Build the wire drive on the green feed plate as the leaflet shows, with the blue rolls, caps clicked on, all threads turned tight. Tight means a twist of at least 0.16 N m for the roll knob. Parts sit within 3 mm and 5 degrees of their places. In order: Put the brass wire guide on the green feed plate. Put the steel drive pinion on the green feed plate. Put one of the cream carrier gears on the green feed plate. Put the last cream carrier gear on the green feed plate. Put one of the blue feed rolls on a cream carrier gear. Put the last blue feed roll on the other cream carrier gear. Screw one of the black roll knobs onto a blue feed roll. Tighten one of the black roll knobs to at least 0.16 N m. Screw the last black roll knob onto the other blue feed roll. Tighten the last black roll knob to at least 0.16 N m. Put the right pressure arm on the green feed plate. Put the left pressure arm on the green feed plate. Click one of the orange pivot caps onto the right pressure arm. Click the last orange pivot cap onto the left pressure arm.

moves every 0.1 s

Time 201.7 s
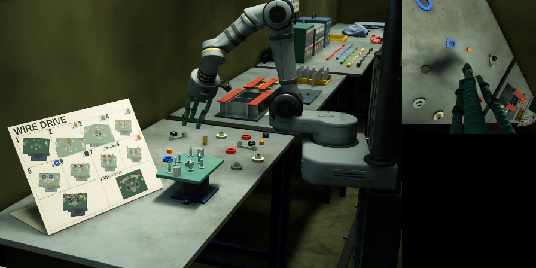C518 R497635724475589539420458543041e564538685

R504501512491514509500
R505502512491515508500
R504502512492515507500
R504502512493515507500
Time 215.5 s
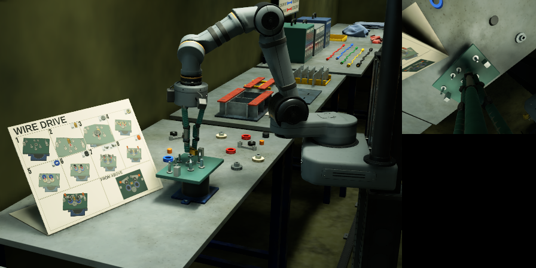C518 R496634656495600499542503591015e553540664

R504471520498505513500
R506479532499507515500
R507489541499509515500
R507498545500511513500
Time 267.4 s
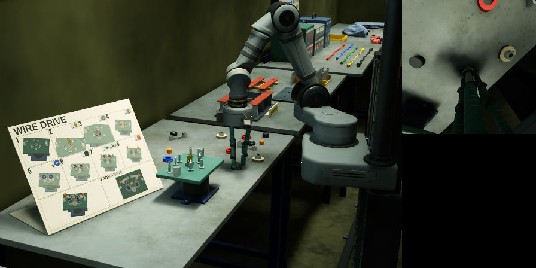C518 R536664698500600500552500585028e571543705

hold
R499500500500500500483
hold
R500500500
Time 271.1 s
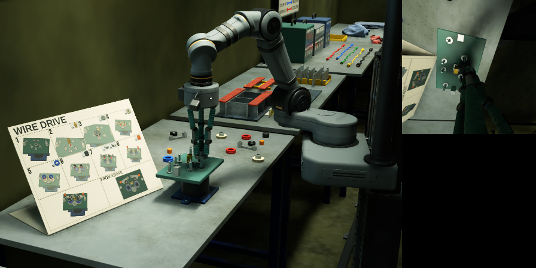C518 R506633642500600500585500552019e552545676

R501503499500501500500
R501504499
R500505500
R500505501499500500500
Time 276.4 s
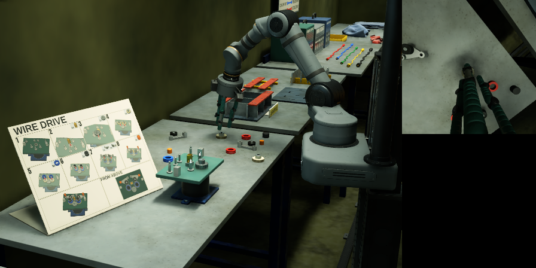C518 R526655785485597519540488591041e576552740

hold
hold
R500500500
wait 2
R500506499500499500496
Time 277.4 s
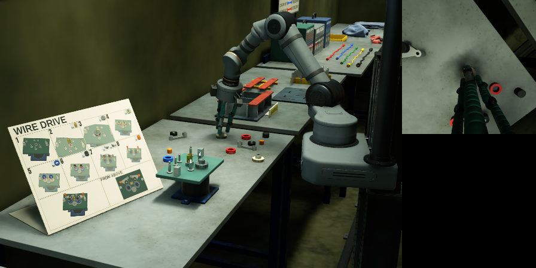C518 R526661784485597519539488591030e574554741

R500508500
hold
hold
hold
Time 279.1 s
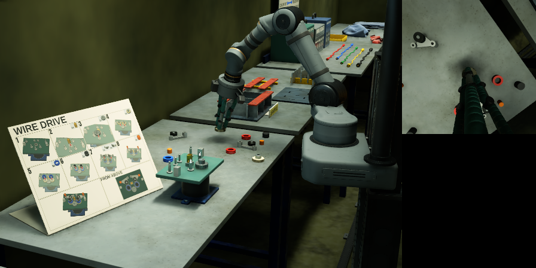C518 R524652774480595524533484593022e580549734

R491479452503490503500
R491482449503489502500
R491484448502487501500
R491485447502486501500
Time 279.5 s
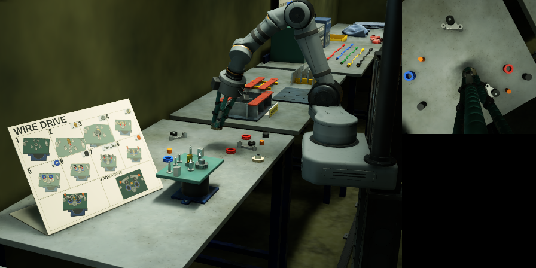C518 R520644752472593524517480596022e586542721

R491486447502486501500
R491487447502485501500
R490488447502484501500
R489489447501483500500
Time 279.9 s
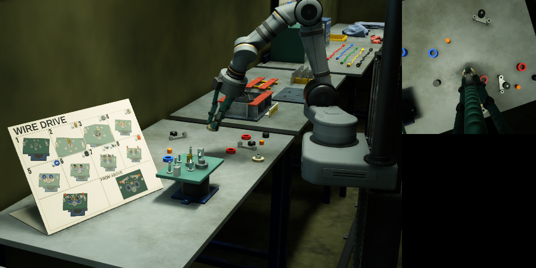C518 R516638729465591521495476597022e591538713

R490490446501483499500
R490490446501483499500
R489490446500483499500
R489491446499483498500
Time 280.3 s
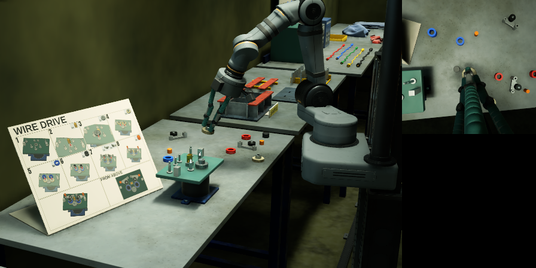C518 R513634709462591515474474593022e591537709

R489491446499483498500
R489491446499483497500
R489491446498484496500
R488492446498485496500
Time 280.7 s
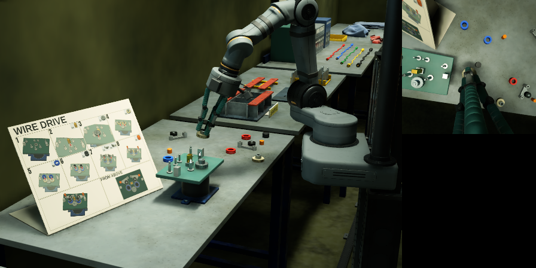C518 R508629682465594503448478583022e584538704

R488493446498486496500
R488494446498487496500
R489494446498489495500
R489495446499490495500e471509474
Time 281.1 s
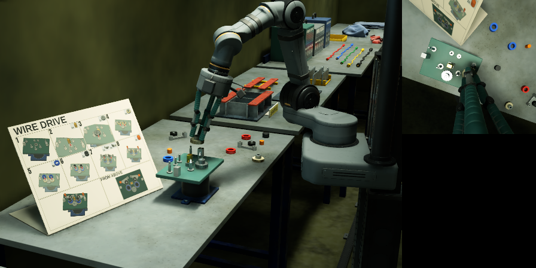C518 R504627662471596495434484574022e573539695

R489496447499492496500
R490498452499495497500
R491500458499497498500
R493506470
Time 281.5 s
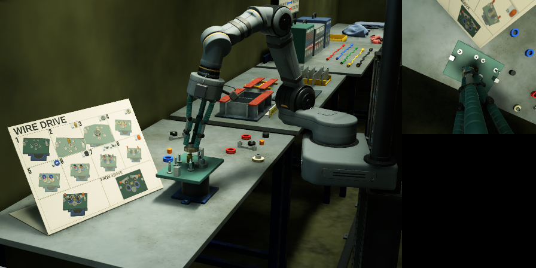C518 R499626639478597493427488567022e561543683

R496509483
R499508494
R501506499
hold
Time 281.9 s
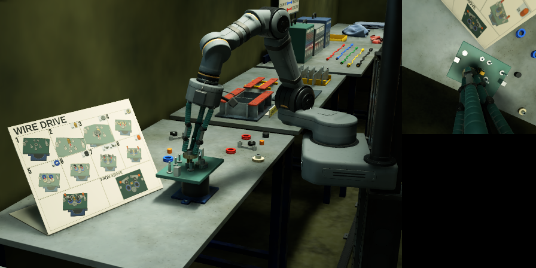C518 R498630636477597492427488567022e559544679

hold
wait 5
R500501500
R500503501
R501505501
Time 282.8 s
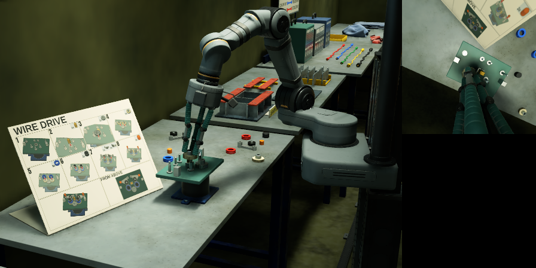C518 R498630636477597492427488567022e559544679

R501505501
R500505501
R500505500
R500506499
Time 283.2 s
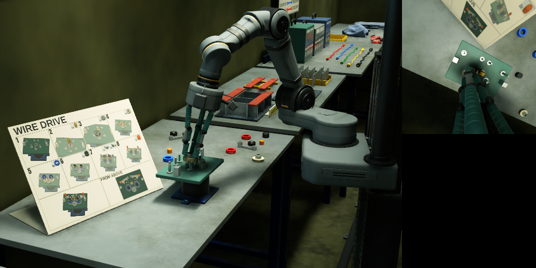C518 R499633637477597492427488567021e559545679

R500505499
R500505500
R500505501
R500507500
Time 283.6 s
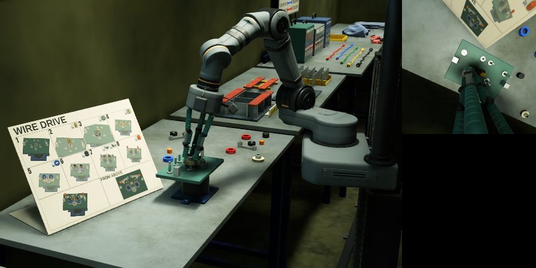C518 R499635637477597492427488567021e558545679

R500506500
R500505500
R500504500
R500505500
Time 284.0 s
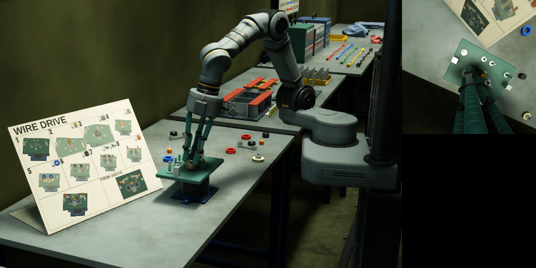C518 R499637636477597492427488567021e558546679

R500505500
R500505500
R500505500
R500504500
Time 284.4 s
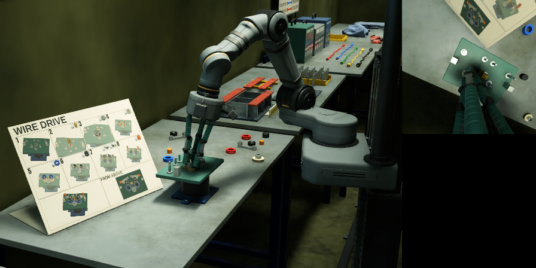C518 R499639636477597492427488567022e557546678

hold
hold
R500502500501500500510
R500500500501500500508
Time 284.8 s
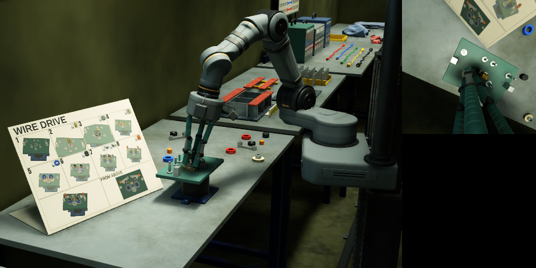C518 R499640636477597493427487567024e557546678

R500491500
R501481502499501500515
R508475511497505503500
R515475522496510505500
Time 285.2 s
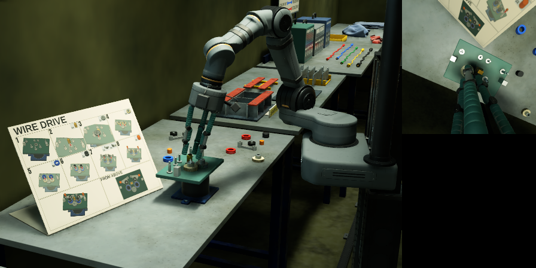C518 R501632639474596492431487571038e561544681

R522483530495514505500
R524492532495516504500
R523499531495517503500
R521501529496518502500
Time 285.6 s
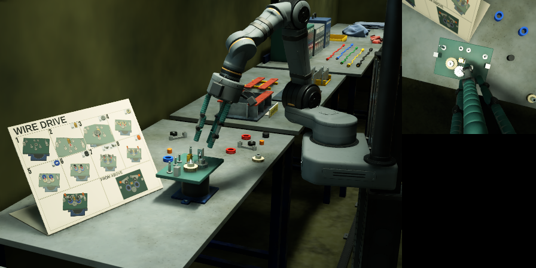C518 R511628653465593492451490587041e576539694

R520502526496518502500
R518503525496518501500
R518503524496518500500
R517503523496518498500
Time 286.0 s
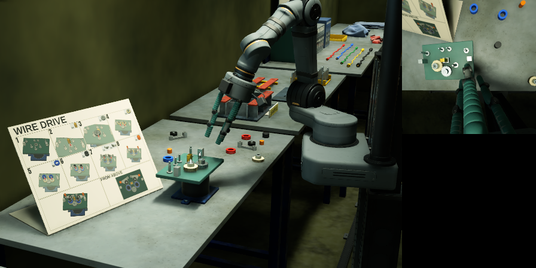C518 R518629662462592495473494596041e587537702

R516503522497518496500
R515504521497518494500
R514504521497518494500
R514505521497518494500
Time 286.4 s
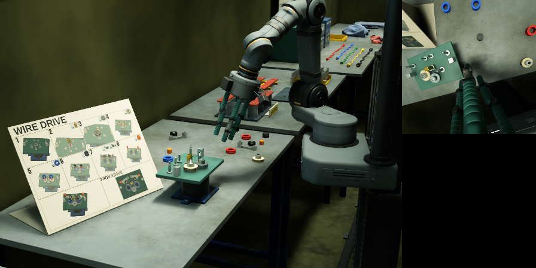C518 R524631672467595499500501600041e591537705

R515505521497517494500
R514504521497517494500
R514504521497518495500
R515506521497518495500
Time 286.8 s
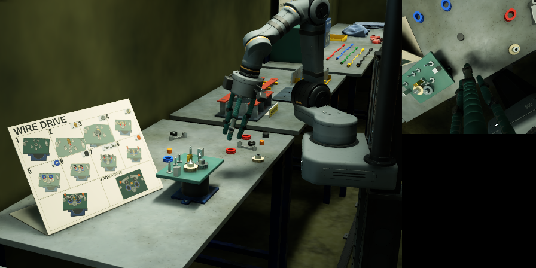C518 R531633682476597502529505595041e594537708

R515506521497518496500
R515506521496518496500
R515506522496518496500
R516507523495518497500
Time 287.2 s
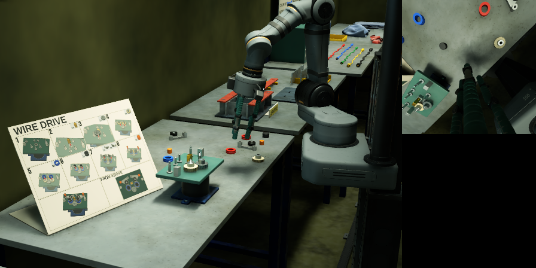C518 R537635690482598502551508586041e599537710

R517508523495518498500
R518509525495517498500
R519510526494517499500
R520511527493517499500
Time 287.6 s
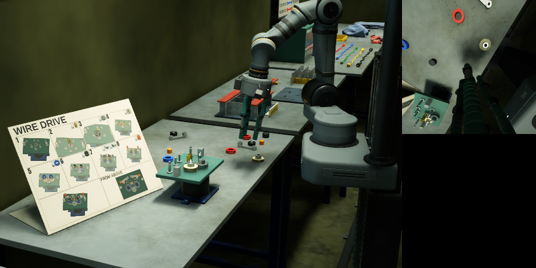C518 R545640702484599496574514566041e606537712

R522513530492516500500
R523516531491515501500
R522520530492511502500
R519523526494507502500e501505508
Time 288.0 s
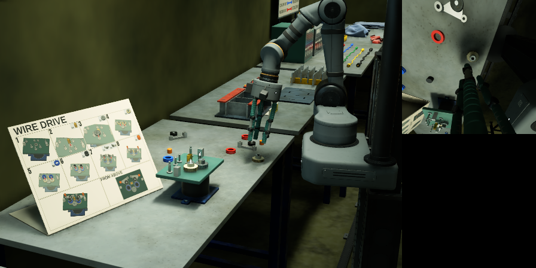C518 R554646714482598488584522549041e612537713

R512523516497504501500
R506519506
R500513501
R499508500
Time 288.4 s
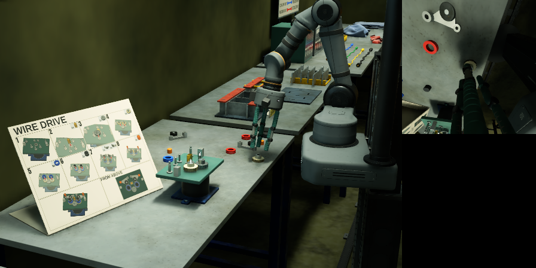C518 R557655718481597486586524546041e608539716

hold
hold
hold
hold
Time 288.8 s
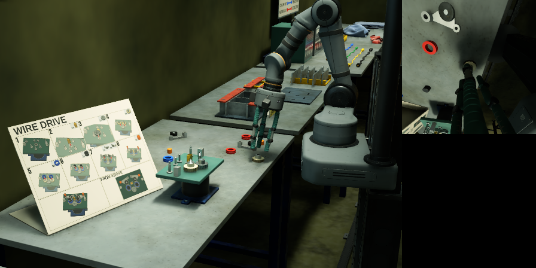C518 R557655719481597486586524546041e608539716

hold
R499505501500499500496
R498511502500499500492
R498514502
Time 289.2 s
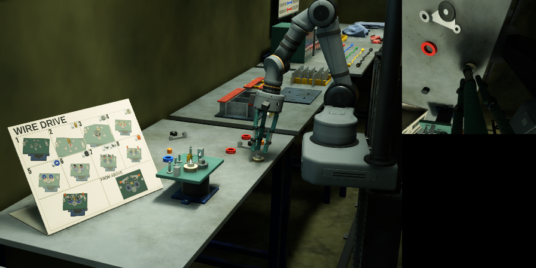C518 R556659719481597486585524546033e605540717

R500514501500500500494
R501511500
R500508500
hold
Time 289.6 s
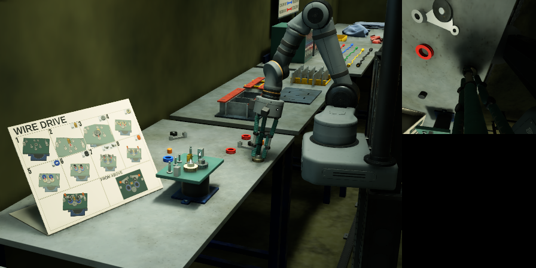C518 R556663719481597486585524546028e601542719

hold
hold
R500500500500500500483
hold
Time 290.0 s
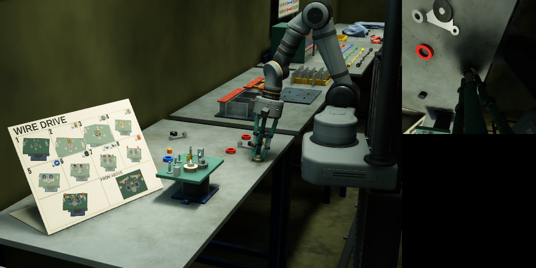C518 R556663719481597486585524546025e601542719

hold
hold
hold
hold
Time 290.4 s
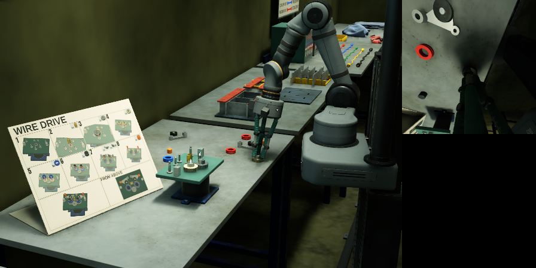C518 R556663719481597486585524546021e601542719

hold
hold
R499490499501500500500
R497480496503501499500
R491473488506501496500
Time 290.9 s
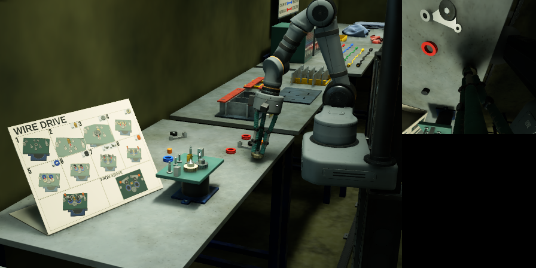C518 R555657718481598489586522546021e604540717

R484469479509502495500
R477469472510503496500
R473472467508504498500
R471475464506504500500
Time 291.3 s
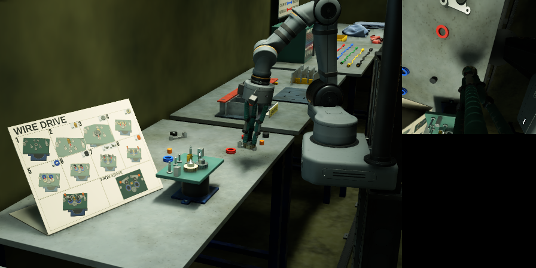C518 R546644705486599502589512544021e605537712

R470477461504503502500e483502491
R469479459501503505500
R470480458499504508500
R468482458496503510500
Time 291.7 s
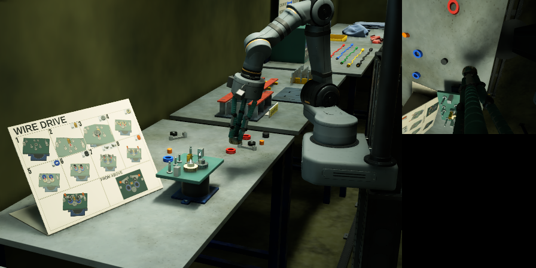C518 R534636690480598505590517540021e598538708

R467483458494503509500
R467484457492502508500
R468486457492502506500
R467488458492502501500
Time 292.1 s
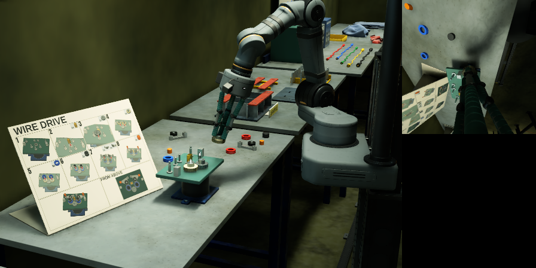C518 R519629669470595496589530533021e590538704

R467490460493501495500
R469493463495501493500
R474497468497501495500
R483504478499500498500
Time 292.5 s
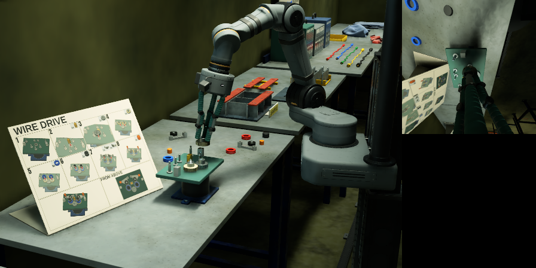C518 R508626656478597490592524530021e572542694

R491509488
R496509496
R499506499
R501503500
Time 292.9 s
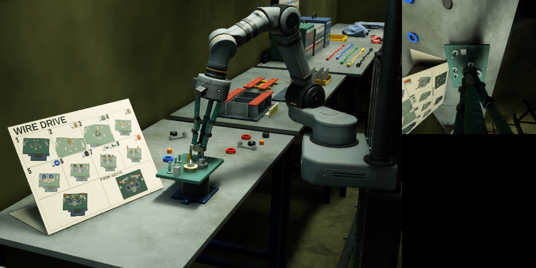C518 R505630652478597490592524531021e569543692

R501501500
hold
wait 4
R500501500
R500503500
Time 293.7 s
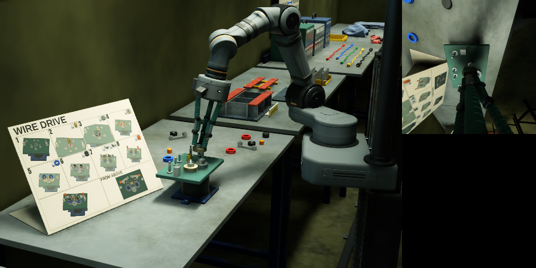C518 R505630652478597490592524531021e569543692

R500504499
R500505499
R500505500
R500505501
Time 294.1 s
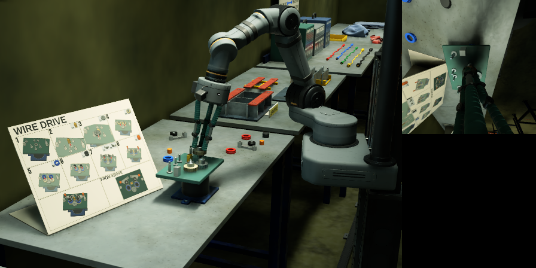C518 R505632652478597490592524531021e568544691

R500505501499500500500
R500505500
R500505500
R500505500
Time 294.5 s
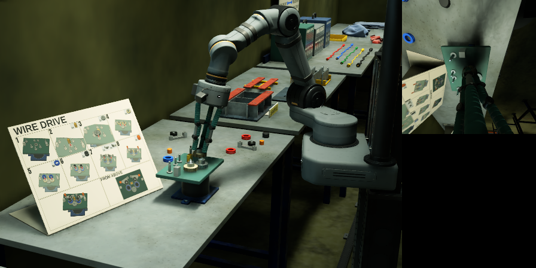C518 R505635652478597489592524530021e568544691

R499506500
R500505500
R500505500
R500505500
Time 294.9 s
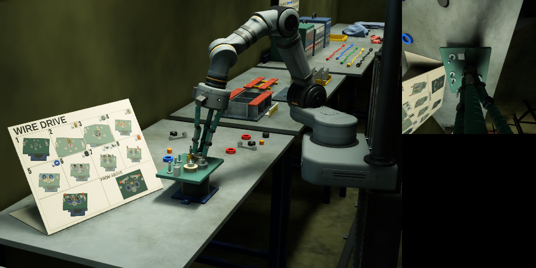C518 R505637652478597489592524530021e568545691

R500505500
R500505499
R500505499
R500505500
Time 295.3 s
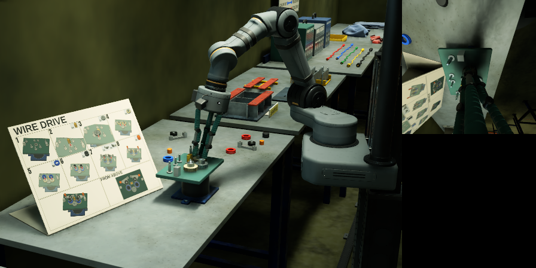C518 R505639652478597489592524530021e567545691

R500504500
R500503500
hold
hold
R500502500500500499510
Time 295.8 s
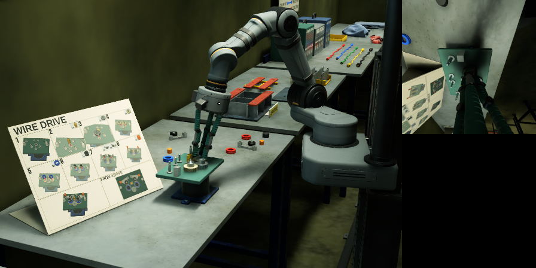C518 R505639652478597489592524530021e567545690

R500500500500500499508
R499492500
R499481502501499501531
R495474513503497505500
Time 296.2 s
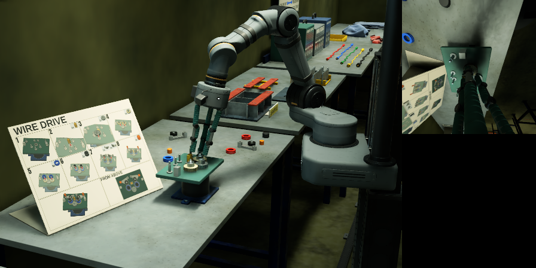C518 R505634653477597490591525532032e567544691

R490474525505494509500
R486485536507491510500
R483496542510489509500
R482504542511488508500
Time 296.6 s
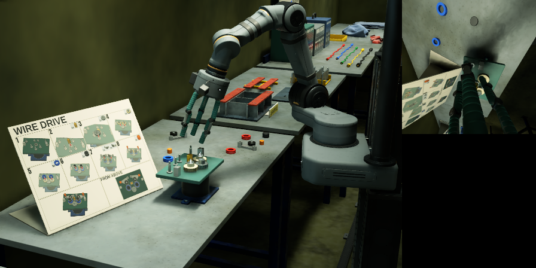C518 R499629667466594496583532545057e574542697

R483507539511487506500
R484509539512486504500
R483510540512485502500
R482512540510485500500
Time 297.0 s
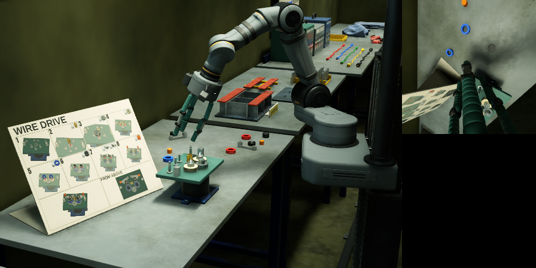C518 R492632684460592503569528566057e572543701

R482513540509485497500
R483514539508486493500
R483515537506487490500
R483516534504488488500
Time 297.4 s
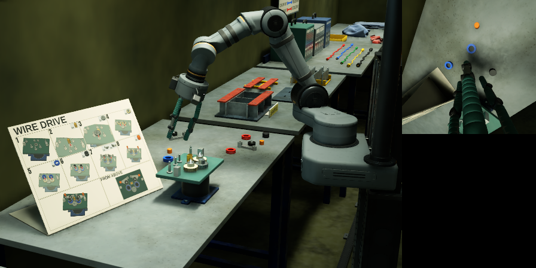C518 R483639702470595506554512583057e562546705

R485517531502489486500
R486517528500491484500
R487518524498494484500
R489519520498496486500
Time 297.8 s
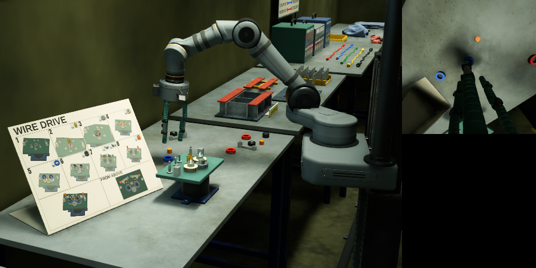C518 R478647714493600501545502589057e542556709

R492520516498497490500
R496520510499499495500
R499519505e493512504
R500513501e499507502
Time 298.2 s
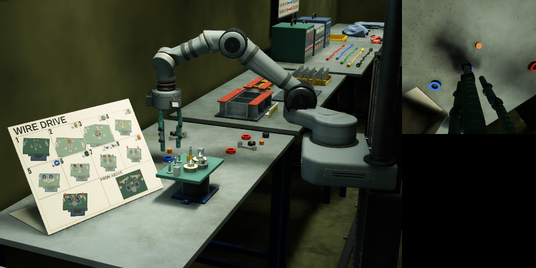C518 R476655718501600500543500590057e532565712

R500507500e501504501
hold
hold
hold
hold
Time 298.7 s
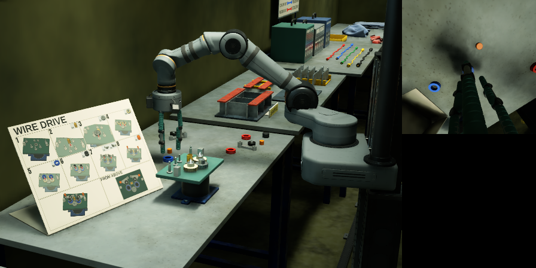C518 R476656717500600500544500590057e532566712

hold
R500507499500499500496
R500514498500499500493
R500517498
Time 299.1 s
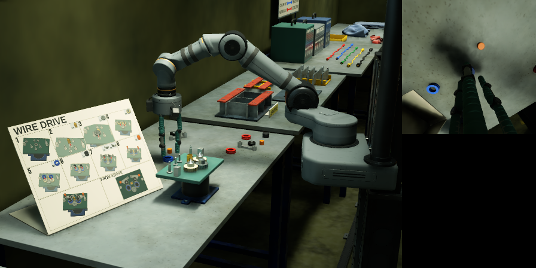C518 R476660717500600500543500590050e532567712

R500517499500500500493
R500514500
R500509500
R500504500
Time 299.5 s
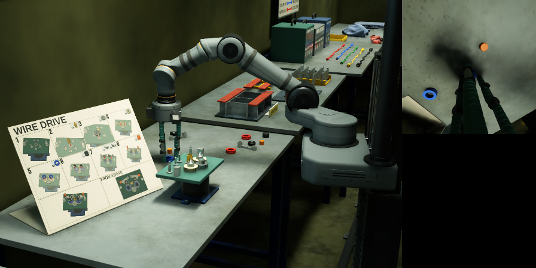C518 R476666717500600500543500590044e530569712

hold
R500500500
R500500500500500500483
hold
hold
